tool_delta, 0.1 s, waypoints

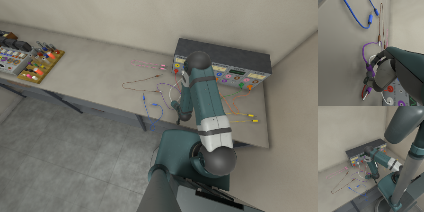R 153 883 405, 39 83 40, -71 0 70, 2, tips 18 33 107, 20 57 108, 6 44 64. Base. Camera 1756, 0 91 41, 100 0 0

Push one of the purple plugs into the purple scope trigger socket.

R454507482505496492498t500507496i500491496m500501499 B500500500
